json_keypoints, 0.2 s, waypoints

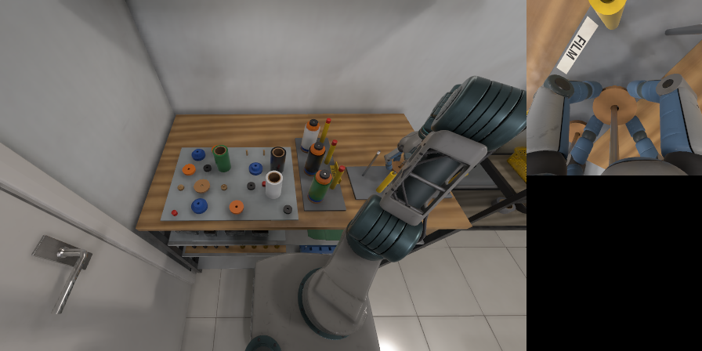R 502 -332 66, 0 0 -100, 100 -5 0, 53, tips 0 -35 158, 36 0 157, 0 36 157, -35 0 157. Base. Head 2 55. Camera 12 165 686, 57 2 -82, 3 -100 0
{"arm": {"points": [501.9, -332.2, 186.1, 465.9, -330.6, 66.1, 538.4, -334.2, 66.2], "thumb": [0.0, -35.1, 157.6], "index": [36.4, 0.0, 157.1], "middle": [0.0, 36.4, 157.1], "ring": [-35.3, 0.0, 157.1]}, "base": [0.0, 0.0, 0.000], "head": [0.033, 0.960]}

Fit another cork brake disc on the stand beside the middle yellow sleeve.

{"arm": {"points": [502.1, -332.4, 186.4, 473.7, -331.2, 66.3, 531.1, -334.1, 66.4], "thumb": [0.0, -29.6, 155.6], "index": [28.4, -0.5, 154.6], "middle": [1.5, 28.4, 154.7], "ring": [-27.8, -0.5, 154.6]}, "base": [-0.2, 0.0, 0.000]}
